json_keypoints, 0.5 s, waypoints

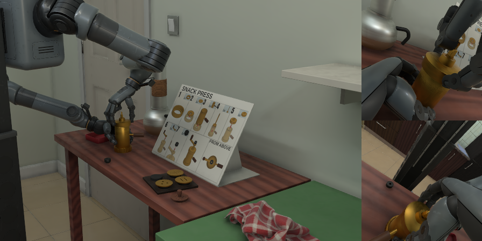R 386 -110 124, -1 0 -100, -94 35 1, 60, tips 17 4 124, 27 81 125, 6 81 124, -14 42 57. L 390 -108 42, -18 -86 -47, -98 21 0, 50, tips 17 -13 124, 26 -78 125, 6 -80 124, -14 -42 56. Base. Camera -830 -1445 616, 74 62 -27, 65 -76 0
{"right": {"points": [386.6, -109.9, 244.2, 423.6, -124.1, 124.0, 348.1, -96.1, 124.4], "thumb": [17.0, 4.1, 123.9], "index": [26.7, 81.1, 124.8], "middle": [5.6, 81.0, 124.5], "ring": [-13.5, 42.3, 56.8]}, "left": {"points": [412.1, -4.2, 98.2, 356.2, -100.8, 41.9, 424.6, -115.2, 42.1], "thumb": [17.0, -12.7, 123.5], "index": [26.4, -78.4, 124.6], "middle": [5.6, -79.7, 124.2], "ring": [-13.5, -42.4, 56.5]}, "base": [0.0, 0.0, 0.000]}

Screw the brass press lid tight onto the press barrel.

{"right": {"points": [385.9, -109.4, 233.1, 416.1, -120.9, 113.0, 354.5, -98.2, 113.2], "thumb": [16.9, 16.2, 124.1], "index": [25.8, 74.9, 124.4], "middle": [5.6, 74.2, 123.4], "ring": [-13.3, 41.5, 57.5]}, "left": {"points": [412.4, -3.6, 98.1, 363.8, -101.7, 41.9, 417.5, -113.1, 42.1], "thumb": [21.0, -54.7, 110.6], "index": [24.5, -55.2, 119.5], "middle": [5.6, -57.7, 117.9], "ring": [-13.3, -41.7, 56.9]}}
